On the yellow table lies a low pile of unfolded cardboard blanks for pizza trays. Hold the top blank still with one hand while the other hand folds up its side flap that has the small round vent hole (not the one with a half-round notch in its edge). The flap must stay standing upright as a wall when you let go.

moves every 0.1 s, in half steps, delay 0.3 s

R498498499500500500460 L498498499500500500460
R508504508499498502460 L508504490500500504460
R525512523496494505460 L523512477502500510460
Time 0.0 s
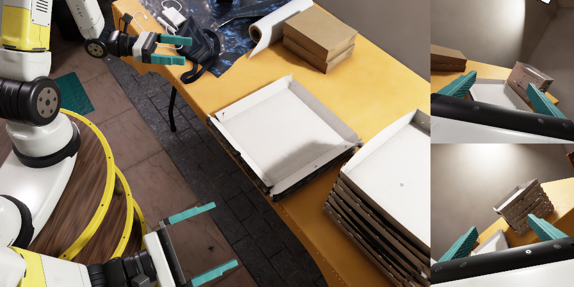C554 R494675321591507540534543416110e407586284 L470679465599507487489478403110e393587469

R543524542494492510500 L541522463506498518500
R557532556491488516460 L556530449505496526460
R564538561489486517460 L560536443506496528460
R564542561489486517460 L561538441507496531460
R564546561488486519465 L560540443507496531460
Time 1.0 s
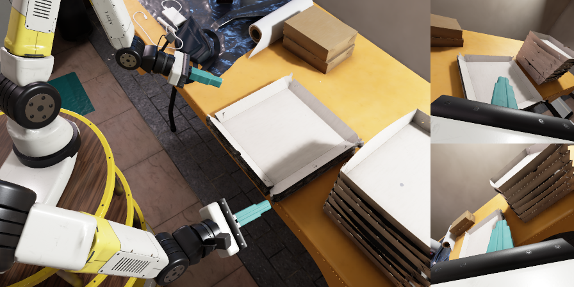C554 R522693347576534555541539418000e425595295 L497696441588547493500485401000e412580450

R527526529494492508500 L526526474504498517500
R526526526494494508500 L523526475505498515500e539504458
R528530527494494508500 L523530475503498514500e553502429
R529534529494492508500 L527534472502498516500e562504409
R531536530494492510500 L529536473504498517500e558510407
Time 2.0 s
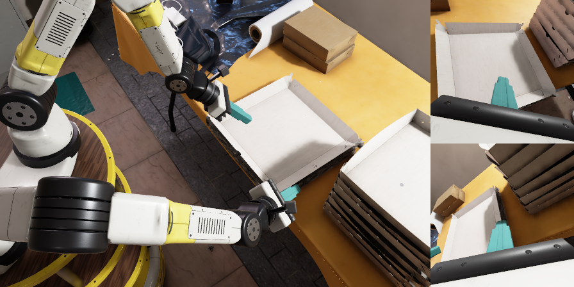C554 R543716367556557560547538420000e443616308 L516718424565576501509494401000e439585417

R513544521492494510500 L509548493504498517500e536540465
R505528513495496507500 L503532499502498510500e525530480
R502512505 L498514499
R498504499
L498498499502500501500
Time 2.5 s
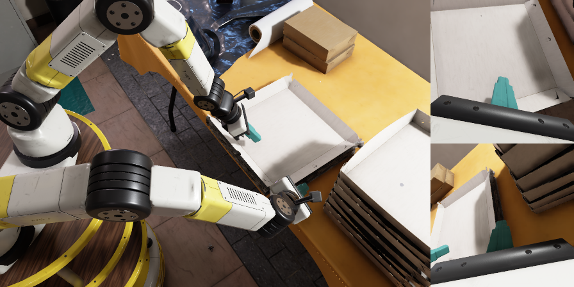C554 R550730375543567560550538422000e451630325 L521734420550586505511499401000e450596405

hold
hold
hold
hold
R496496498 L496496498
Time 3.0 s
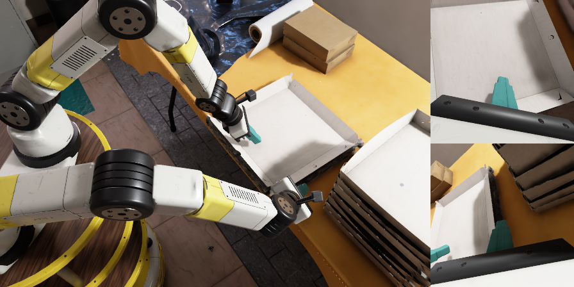C554 R550731375543567560550538422000e451631325 L521735421550587506511500401000e451596404

R496494498
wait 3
L497508497
L495524496
L495530496
L497528497
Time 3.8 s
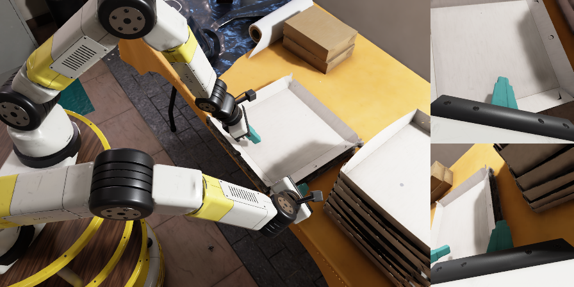C554 R550730375543567560550538422000e451630325 L521735420550587506511500401000e451597403

R496498498 L496520498
L496518498
L496516498
hold
hold
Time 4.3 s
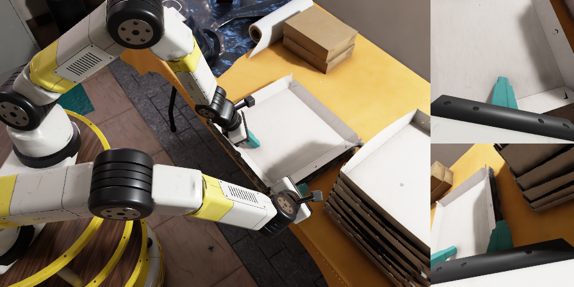C554 R550730375543567560550538422000e451630325 L521740420550586506511500401000e454601401

R497516501
R498532504 L496512500
R495532507
R491520511 L494512500499500502500
R488510514
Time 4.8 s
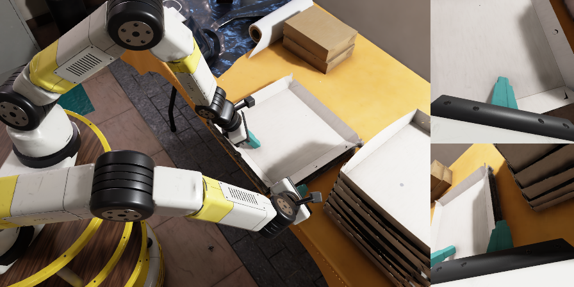C554 R550734375543567560550538422000e452633325 L521740420551586506511500401000e454601401

R487504516
R488496514
R489490511
R489486511
R487484516
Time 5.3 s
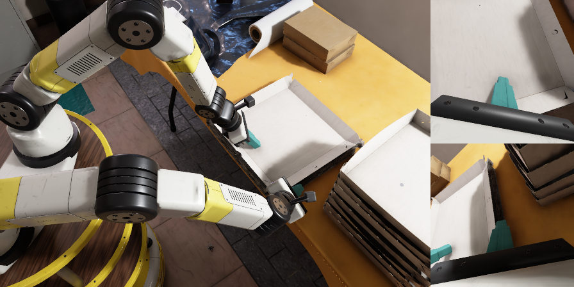C554 R547737379543567560550538422000e452634326 L521740420551586506511500401000e454601401

R484486524
R480490528
R480492528
R480494527
R480502527
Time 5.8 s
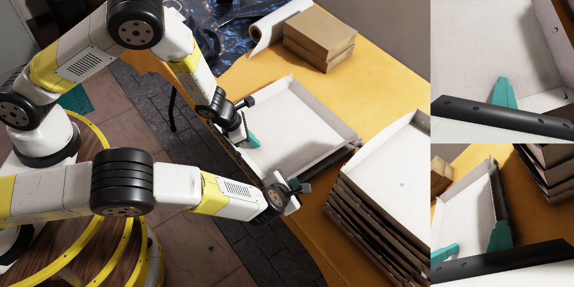C554 R545734384544567560550538422000e451629327 L521740420551586506511500401000e454601401

R482508523
R486510518
R488512514 L494512498
R490510509
R495506502
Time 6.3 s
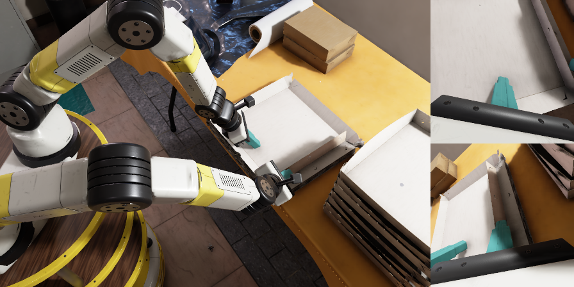C554 R541734390544567560550538422000e450628327 L521740420551586506511500401000e454601401

R500496494
R508484482
R517476468
R523472460
R526472457
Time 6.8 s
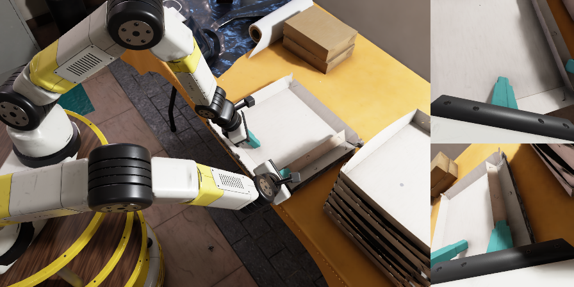C554 R541733389543567560550538422000e450627327 L521740420551586506512500401000e454601401

R522474462
R512482477
R504492491
hold
hold
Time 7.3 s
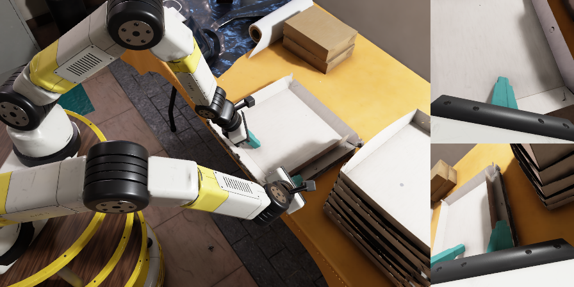C554 R547727379543567560550538422000e450626326 L521740420551586506512500401000e454601401

hold
hold
hold
R497500501
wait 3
R490478494500500500540 L492488499501500503540e495494496
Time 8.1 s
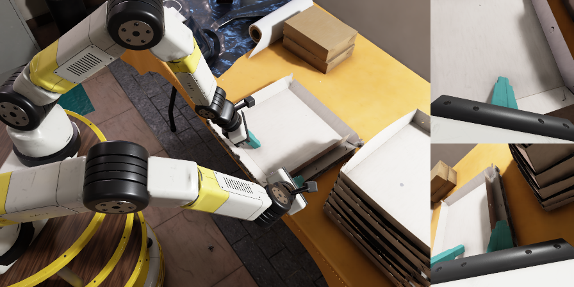C554 R547727379543567560550538422000e450626326 L521740420551586506512500401000e454601401

R479458487500500500540 L489460500501500503540e478472491
R466440477501500498540 L479428498500500500540e457448489
R455432473500500500540 L467408495500500500540e439430490
R452438469500500500540 L457412493500500500540e435434495
R454450470500500500540 L457430495500500500540e440444503
R464466477500500500540 L463450496500500500540e454460507
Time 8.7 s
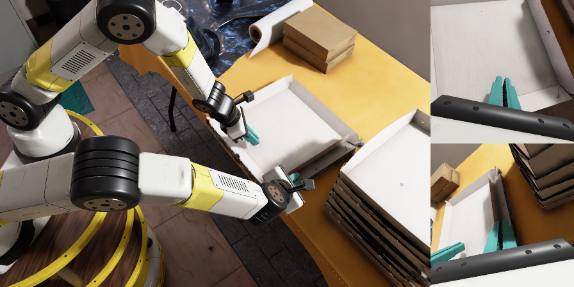C554 R542718376544567560550538422027e444613322 L518730419550586506511500401027e445589399

R476476486500498500533 L473466497500500500533e469474507
R487488490 L484484498e485488505
Le499498502
hold
hold
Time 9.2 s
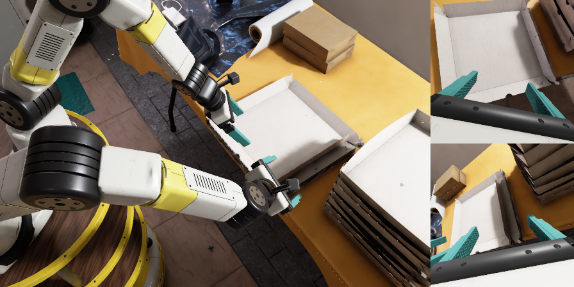C554 R533707370544567560550538422110e438603317 L509715419550586506511500401110e433579400

L498498499
hold
hold
hold
hold
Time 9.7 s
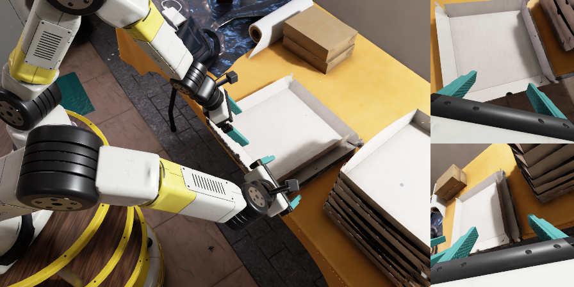C554 R533707370544567560550538422110e438603317 L508715418550586506511500401110e433579400

hold
hold
hold
hold
hold
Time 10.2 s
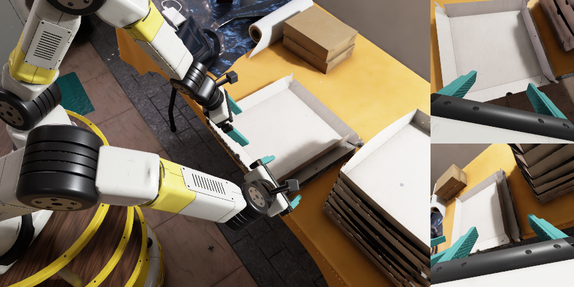C554 R533707370544567560550538422110e438603317 L508715418550586506511500401110e433579400

done
